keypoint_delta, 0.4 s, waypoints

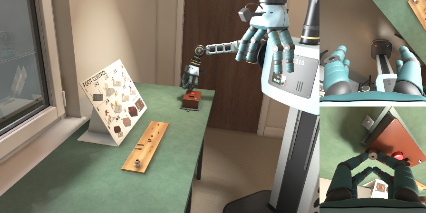R 168 536 1545, -28 95 -12, 41 1 -91, 17, tips 18 -16 131, 19 17 131, -19 6 128, -19 -8 128. L 260 165 685, 0 100 0, -44 0 90, 112, tips 19 66 131, 19 -66 131, -19 -66 131, -19 66 131. Base. Camera 617, 1 39 92, 100 -2 0

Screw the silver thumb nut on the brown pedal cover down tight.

R498500480533500555479500585t501506498i499493498m500502500r500500500 L500500500 B500500500
